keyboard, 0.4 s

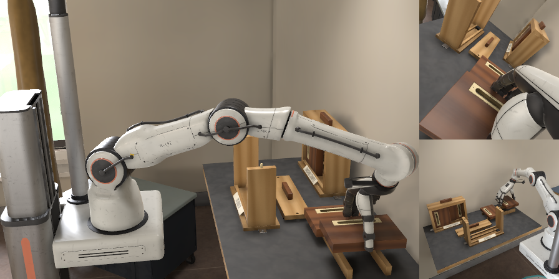R 396 770 1301, 0 100 -2, -12 2 99, 136, tips 30 -19 174, 30 139 178, 5 138 178, -19 136 174, -40 153 142. Base. Camera 880, -1 35 94, 100 3 0

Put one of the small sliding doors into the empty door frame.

> a32 r75 w37 k11 q11 j2 x15
